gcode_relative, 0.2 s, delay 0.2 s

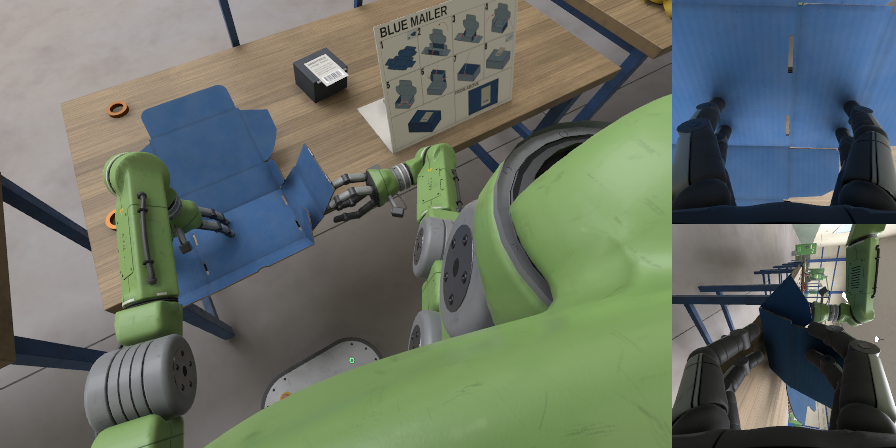R 415 -208 857, 14 98 -17, 2 17 99, 52, tips 18 -34 146, 18 34 146, -18 34 147, -18 -34 147. L 506 100 814, 1 0 -100, 1 100 0, 126, tips 18 75 146, 18 -74 147, -18 -74 147, -18 74 147. Base. Camera 82 -32 1492, 40 -22 -89, -48 -88 0

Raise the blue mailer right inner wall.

T1 G91 G1 X1.5 Y28.8 Z10.6 A0.8 B0.3 C1.4 S51.4
T2 G91 G1 X0.0 Y0.0 Z0.0 A0.0 B0.0 C0.0 S117.6
T2 M100 (middle) 0.0 -0.9 -1.0
